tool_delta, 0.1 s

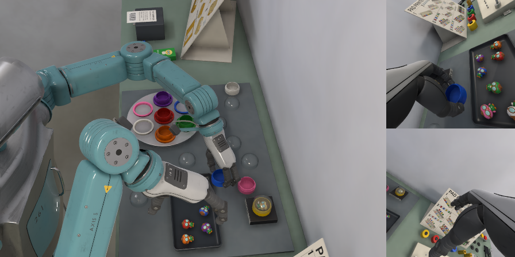R -14 665 393, 0 100 0, 100 0 -7, 96, tips 15 -12 123, 21 106 124, 4 106 125. L 70 968 683, 1 100 -1, -62 1 79, 44, tips 15 -18 124, 21 -76 125, 4 -76 125. Base. Camera 1896, 0 75 66, 100 0 0

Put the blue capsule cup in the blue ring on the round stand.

R500500500 L481551496499501498485t500492499i500505500m500502500 B500500500
